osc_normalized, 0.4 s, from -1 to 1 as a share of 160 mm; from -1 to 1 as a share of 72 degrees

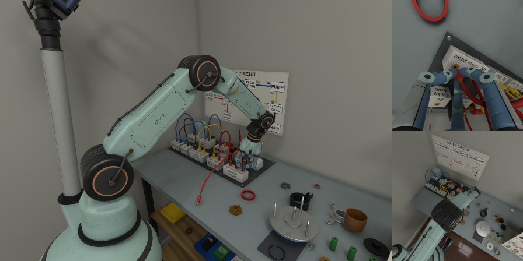R 537 -40 75, -6 26 -96, -2 96 26, 6, tips 0 -10 145, 11 6 146, -10 6 145. Base. Camera -153 -513 590, 61 70 -38, 74 -67 -5

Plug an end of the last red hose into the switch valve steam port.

[-0.007, -0.007, 0.064, 0.001, -0.003, 0.000, 0.79, 0.000, 0.000, 0.000, 0.000, 0.000, 0.000, 0.000, 0.000, 0.000, 0.000, 0.000, 0.000]
